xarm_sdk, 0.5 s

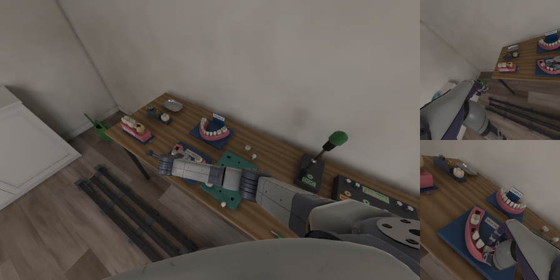R 557 69 68, 10 14 -98, 83 -56 0, 7, tips 15 31 124, 15 63 125, 6 43 73, -10 40 64, -22 39 59. L 372 457 498, 0 0 -100, -100 0 0, 96, tips 15 12 123, 21 -106 124, 4 -106 125, -13 -107 122, -28 -104 102. Base. Head -11 50. Camera 126 -15 744, 64 -12 -76, -19 -98 0
right.set_servo_cartesian([557.1, 68.5, 68.1, -180.0, -10.1, 55.8])
right.set_gripper_position(66)
right.move_thumb(15.0, 30.7, 124.2)
right.move_index(15.3, 63.1, 125.4)
right.move_middle(6.3, 43.2, 73.4)
right.move_ring(-9.7, 40.1, 64.0)
right.move_little(-21.7, 38.6, 58.8)
left.set_servo_cartesian([371.8, 456.8, 498.1, -180.0, 0.0, -90.1])
left.set_gripper_position(850)
left.move_thumb(15.0, 12.0, 123.1)
left.move_index(21.1, -105.7, 124.2)
left.move_middle(4.0, -106.2, 125.3)
left.move_ring(-12.6, -106.9, 121.5)
left.move_little(-28.2, -104.4, 102.2)
base.move(0.0, 0.0, 0.0)
head.move(-11.1, 49.6)

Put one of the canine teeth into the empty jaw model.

right.set_servo_cartesian([547.0, 61.1, 89.9, -180.1, -8.5, 59.8])
right.set_gripper_position(144)
right.move_thumb(15.0, 24.7, 124.2)
right.move_index(15.3, 69.1, 125.4)
right.move_middle(6.4, 43.3, 74.6)
right.move_ring(-9.7, 40.1, 66.0)
right.move_little(-21.4, 38.6, 58.9)
left.set_servo_cartesian([372.0, 457.0, 497.9, -180.0, 0.0, -90.1])
base.move(-0.1, 0.0, 0.0)
head.move(-11.0, 49.6)
